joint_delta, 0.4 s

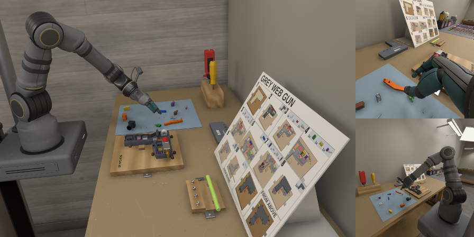R joints 35 23 68 130 87 -60 0, 479 87 70, 59 21 -78, 31 -95 -3, 15, tips 13 20 104, 12 59 105, 5 36 62. Torso joints 527. Base. Camera 477 -1007 535, 6 91 -42, 99 -10 -6

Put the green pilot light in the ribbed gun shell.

R199727347211660095746501t500500500i500500500m500500500 B500500500
